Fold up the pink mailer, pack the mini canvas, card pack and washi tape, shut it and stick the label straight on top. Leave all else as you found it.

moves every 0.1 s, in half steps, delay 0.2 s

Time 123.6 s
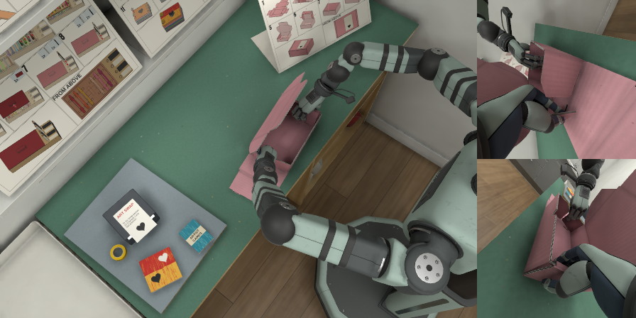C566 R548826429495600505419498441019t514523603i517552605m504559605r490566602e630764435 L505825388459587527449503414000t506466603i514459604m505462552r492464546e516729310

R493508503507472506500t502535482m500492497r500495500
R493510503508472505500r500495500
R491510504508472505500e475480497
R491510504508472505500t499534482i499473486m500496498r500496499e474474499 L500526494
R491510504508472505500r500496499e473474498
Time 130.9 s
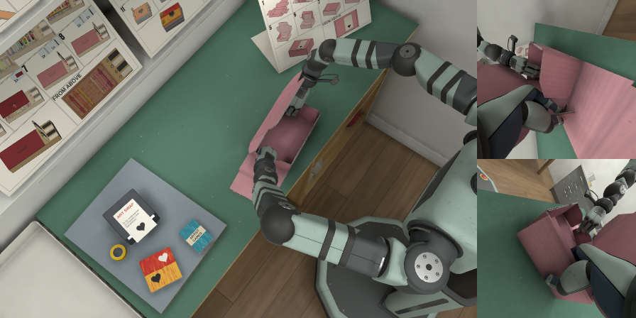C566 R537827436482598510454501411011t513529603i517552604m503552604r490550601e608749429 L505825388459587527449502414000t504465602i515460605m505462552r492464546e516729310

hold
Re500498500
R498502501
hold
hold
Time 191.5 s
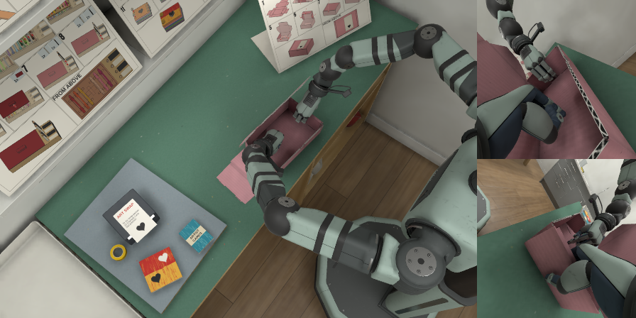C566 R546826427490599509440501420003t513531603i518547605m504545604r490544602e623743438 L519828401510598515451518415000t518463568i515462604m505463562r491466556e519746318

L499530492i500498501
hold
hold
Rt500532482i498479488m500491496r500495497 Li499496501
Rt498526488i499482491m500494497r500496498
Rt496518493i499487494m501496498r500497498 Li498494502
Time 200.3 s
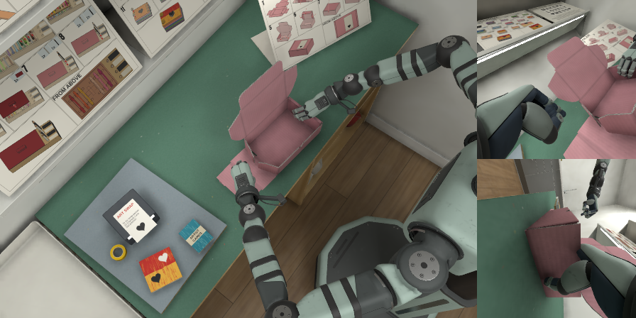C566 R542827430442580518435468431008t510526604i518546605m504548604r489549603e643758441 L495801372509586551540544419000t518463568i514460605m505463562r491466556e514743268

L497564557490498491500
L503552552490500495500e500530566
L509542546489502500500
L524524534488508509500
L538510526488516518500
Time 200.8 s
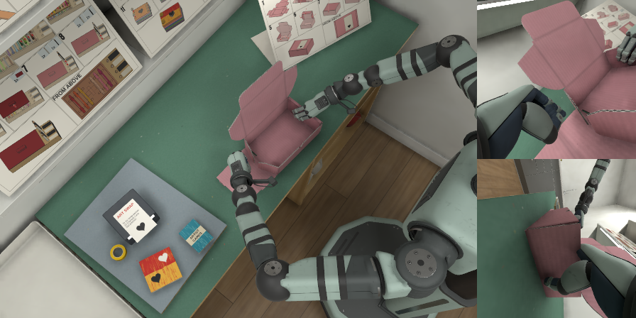C566 R542827430442580518435468431008t510526604i518546605m504548604r489549603e643758441 L493818386517589542544532416000t518463568i514460605m505463562r491466556e513751288

L542500525490522523500
L541500529491524527500
L532500533496520529500
L527500537502518532500
L521502537506516532500
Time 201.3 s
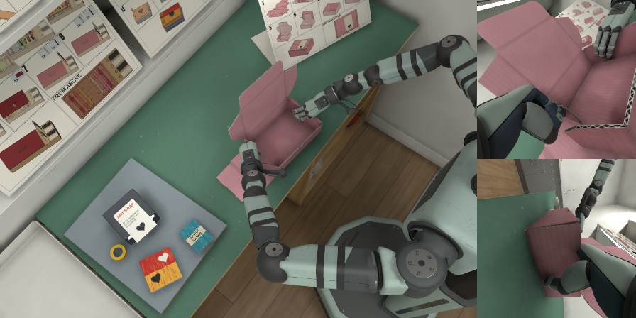C566 R542827430442580518435468431008t510526604i518546605m504548604r489549603e643758441 L502820394506594532524530408000t518463568i514460605m505463562r491466556e513747296

L512502536510512531500
L507502534512508532500i500499500
L503502535514504531500e510526520
L499504535513496527500
L493504533511492522500
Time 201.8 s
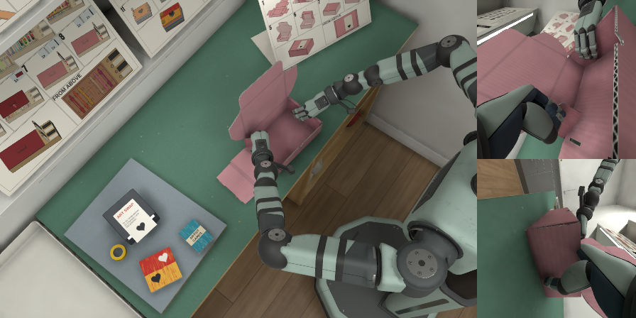C566 R542827430442580518435468431008t510526604i518546605m504548604r489549603e643757441 L505820403483590539503540409000t518463568i515461604m505463562r491466556e515750303

L493502520507494512500
L497502508
L498502501501498502500i499495502
Li499497501
Li499496501
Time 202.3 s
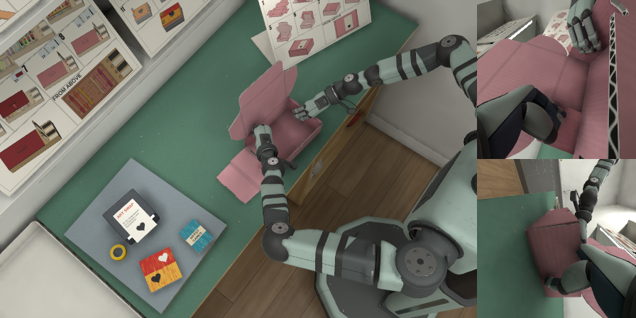C566 R542827430442580518435468431008t510527604i518546605m504548604r489549603e643757441 L504820408470584544500546411000t518463568i515462604m505463562r491466555e516754306

hold
Li499496501
hold
hold
Li499495501
hold
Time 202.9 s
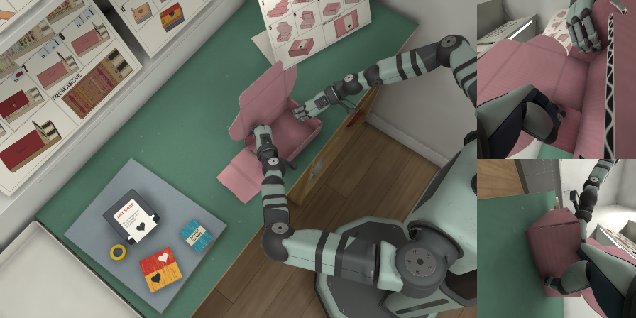C566 R542827430442580518435468431008t510527604i518546605m504548604r489549603e643757441 L504820408469584544500546411000t518463568i515461604m505463562r491466555e516754306

hold
L502502484493508488500i499494502
L505500468488512475500
L500498461486506469500
L496498463485496467500i500499500
L485498463484494470500i500499500
L477498462484498474500
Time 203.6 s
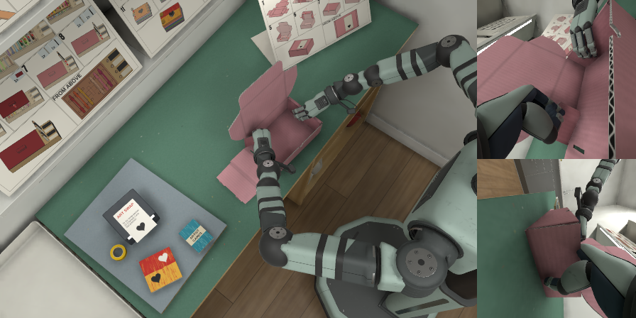C566 R542827430442580518435468431008t510526604i518546605m504548604r489549603e643757441 L505820402486591538504539408000t518463568i514455606m505463562r491466555e514749301

L460494453483506479500i500502500e493482477
L452494442485512482500i500504499
L473496425490510485500
L509502419494506485500
L537506447498504488500i500501500
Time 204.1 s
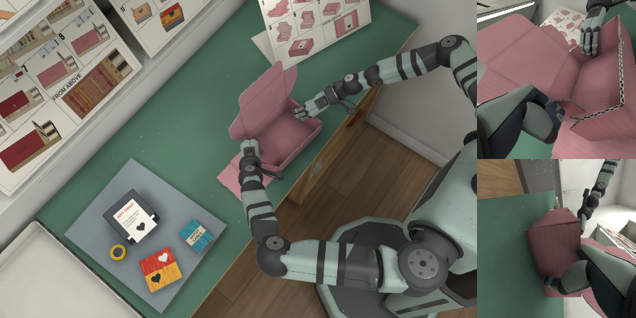C566 R542827430442580518435468431008t510527604i518546605m504548604r489549603e643757441 L498819388506596526508525404000t518463568i514458605m505463562r491466555e512744292

L547510488497506493500
L543510528490510491500
L537506550485512489500
L537500552482514488500
L546500540480514486500
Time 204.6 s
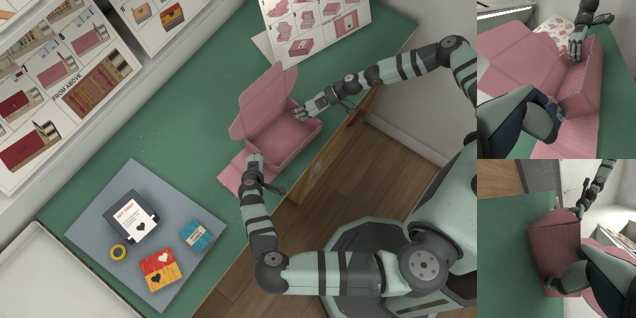C566 R542827430442580518435468431008t510526604i518546605m504548604r489549603e643757441 L508820382517597520504519402000t518463568i514460605m505463562r491466555e512742293

L554500524480514486500
L557502510480514488500e508498538
L551502499486510491500e504496522
L535502495492506495500e503496507
L486500497505498502500
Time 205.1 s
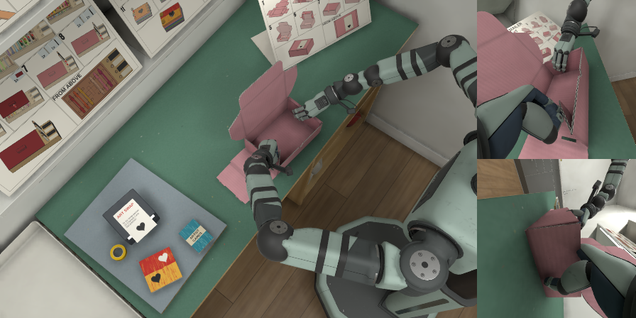C566 R542827430442580518435468431008t510527604i518546605m504548604r489549603e643757441 L521820389529596501494503400000t518463568i514460605m505463562r491466555e514740305

L441500497517488511500
L420496477522482517500
L424490454520480518500
L433486443515476505500
L435482444510472492500
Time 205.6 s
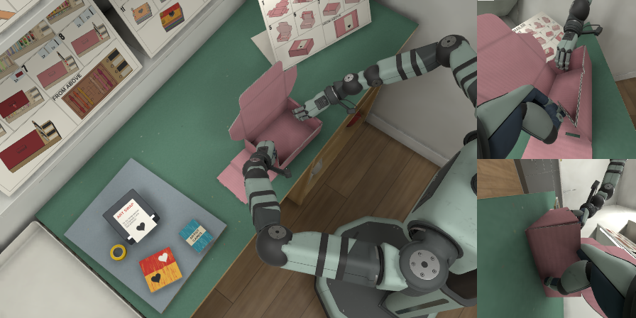C566 R542827430442580517435468431008t510527604i518546605m504548604r489550603e643757441 L512820385522597511500512401000t518463568i514460605m505463562r491466555e512740295

L434478451507470480500
L432476458506472476500
L430478459505474474500e504512460
L431480460506476476500
L430494459508474476500
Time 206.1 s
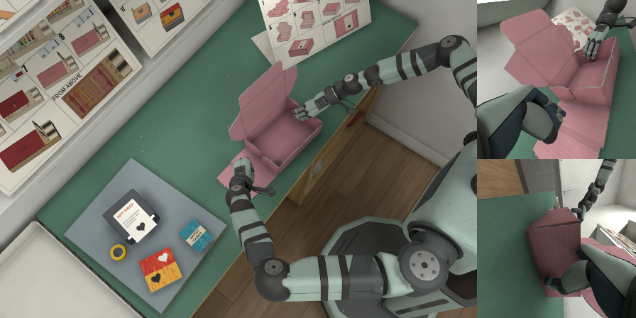C566 R542827430442580518435468431008t510527604i518546605m504548604r489550603e643758441 L495814372528593525527518405000t518463568i514460605m505463562r491466555e512741280

L430506459510472477500
L433522460511472479500
L435526461510474481500
L459518477506484487500
L484508493502494495500
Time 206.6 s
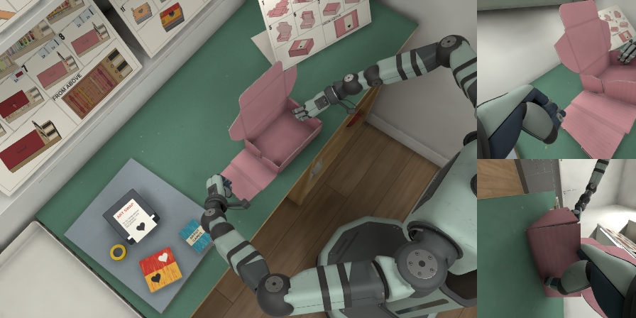C566 R542827430442580518435468431008t510527604i518546605m504548604r489550603e643758441 L477814361538583541552517416000t518463568i514460605m505463562r491466555e513748275

hold
hold
hold
hold
hold
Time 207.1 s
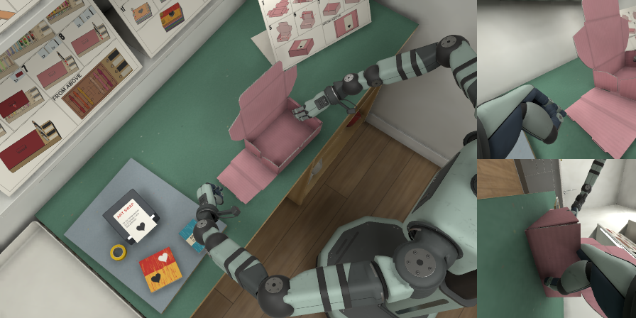C566 R542827430442580518435468431008t510527604i518546605m504548604r489550603e643758441 L474816359539581544557517419000t518463568i514460605m505463562r491466555e514749275

L501498504
hold
L499500503
hold
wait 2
R513536499 B502501500
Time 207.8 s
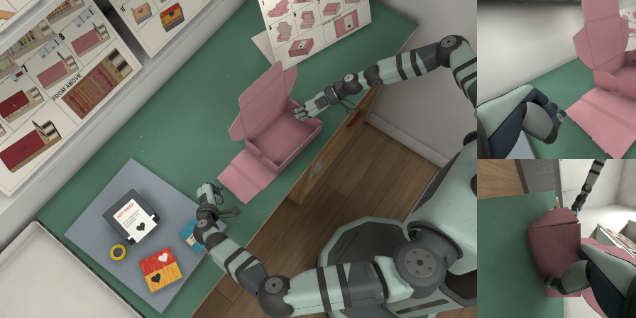C566 R542827430442580518435468431008t510527604i518546605m504548604r489550603e643758441 L474815359539581544556517419000t518463568i514460605m505463562r491466555e514749275

R518536497 B505502500
R522536496 B507503500
R528536494 B509504500
R531536492 B511504500
R535536491 B513505500
R537536490 B514505500
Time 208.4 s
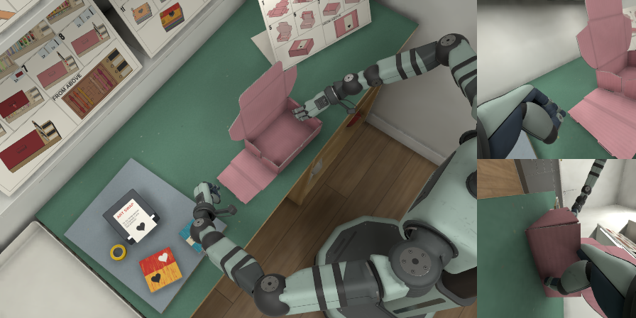C566 R542827430442580518435468431008t510527604i518546605m504548605r489550603e643757442 L471815360539581544556517419000t518463568i514460605m505463562r491466555e510749276

R539536491 B514506500
R539536491 B514506500
R539536491 B514506500
R539538489 B514506500
R537538490 B513505500
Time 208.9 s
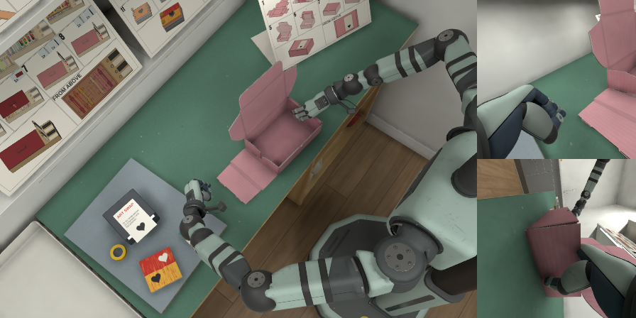C566 R542827430442580518435468431008t510527604i518546605m504548604r489550603e642755445 L463816362539581544556517419000t518463568i514460605m505463562r491466555e502749279

R533538491 B512505500
R529538493 B510504500
R526536494 B508503500
R519536495 B506502500
R516538496
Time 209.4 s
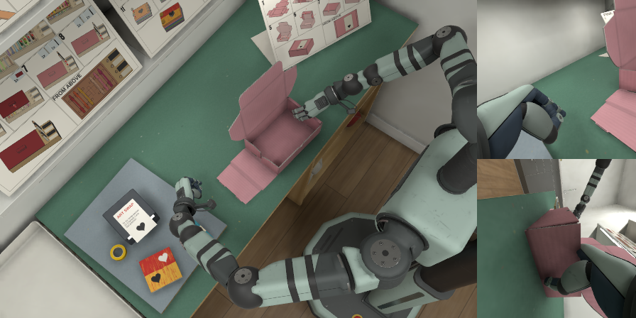C566 R542827430442580518435468431008t510527604i518546605m504548604r489550603e641754447 L457815364539581544556517419000t518463568i514460605m505463562r491466555e496749280

hold
hold
R501498502502500499500 L514506499501500497500
R499498503503498497500t504516495i499495498m500496499r500496498 L526514496502500495500
R496500501504498500500t506530486i499486493m500492496r501493497 L533518491504500494500
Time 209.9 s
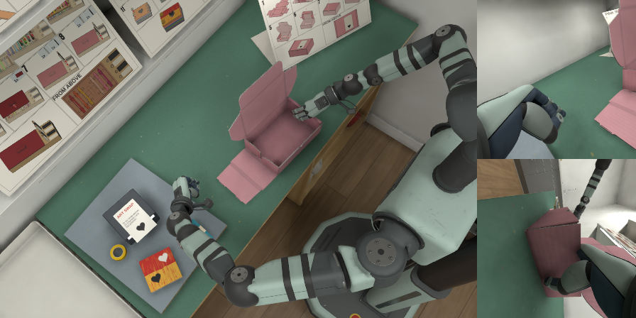C566 R542827430443580518435468431008t510527604i518546605m504548604r489550603e641754447 L456815365539581544556517419000t518463568i514460605m505463562r491466555e495749280

R505500496506498498500t507541475i498479488m500488494r501492497 L536514488507500495500
R507496497 L538514487505500496500
R503496501506500498500t507540475m501487494 L535516491504500494500
R501498502506500498500i497479488 L535518491504502494500
R498498501504498499500i498478487 L533516491504502494500
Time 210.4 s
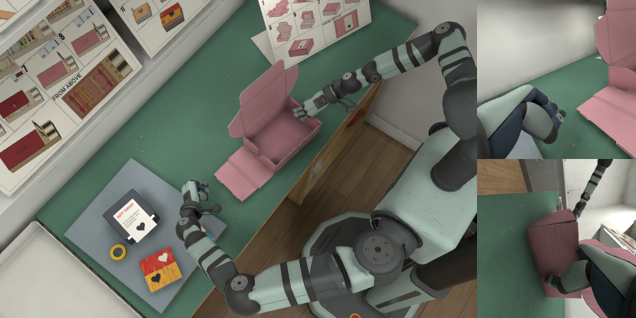C566 R542826430445581520434473430004t511530604i519545604m502546604r490548602e640752448 L464820363543577547557517420000t518463568i514460605m505463562r491466555e497751274

R500496500503498497500m503488493 L532516490504500494500
R501494502 L535516491506500493500
R503496501504500499500 L535518491
R503496501504500499500 L533516491505500496500
L521508494503500497500
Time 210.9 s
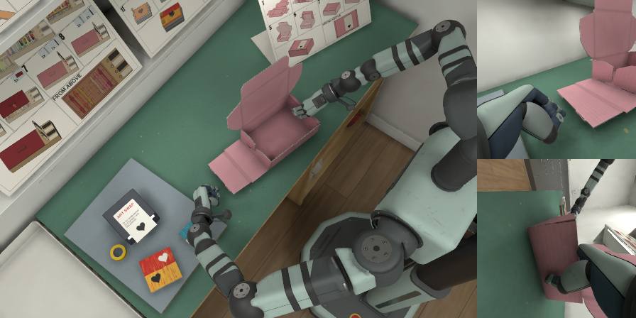C566 R541825431447582522434477428003t511529604i517545604m502546604r490546602e640751448 L473824361548572550558517420000t518463568i514460605m505463562r491466555e499754271

hold
R500500500500500500500t506539475i499477487m503488493
hold
R502498499
hold
